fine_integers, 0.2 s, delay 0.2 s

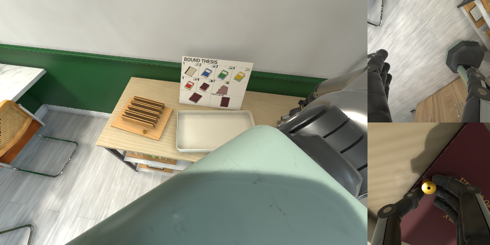R 152 -795 830, 1 0 -100, -78 -62 -1, 16, tips 0 -17 145, 23 15 146, 0 17 147, -23 15 146. L 388 578 1132, 0 0 -100, 0 -100 0, 126, tips 0 76 145, 23 -74 147, 0 -74 147, -23 -74 147. Base. Head -32 58. Camera 111 -38 1553, 45 -27 -85, -52 -85 0
15200,-79527,83047,-28265,13600,-64,1642,0,-1679,14487,2303,1486,14629,0,1734,14681,-2303,1507,14613,38840,57764,113249,-31411,10,26,12610,0,7574,14486,2303,-7409,14653,0,-7409,14653,-2303,-7409,14653,0,0,0,-5510,10170

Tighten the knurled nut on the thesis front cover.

16032,-79484,83046,-19805,24332,-36,0,0,-691,14050,2303,1090,14499,0,1000,14392,-2303,1112,14463,38852,57772,113241,-31418,9,29,12610,0,7576,14485,2303,-7410,14652,0,-7410,14652,-2303,-7410,14652,2,4,1,-5487,10173
